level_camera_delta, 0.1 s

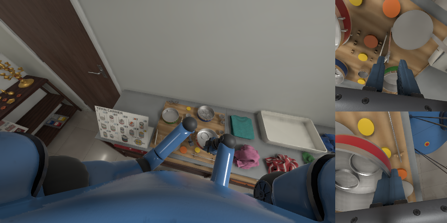R 257 782 207, -22 97 8, -36 0 -93, 4. L 107 727 301, -2 98 20, -100 -1 -5, 26. Base. Camera 944, 0 84 55, 100 0 0

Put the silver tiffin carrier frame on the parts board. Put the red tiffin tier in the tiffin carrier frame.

R500499500500500500496 L480489491505512505500 B500500500
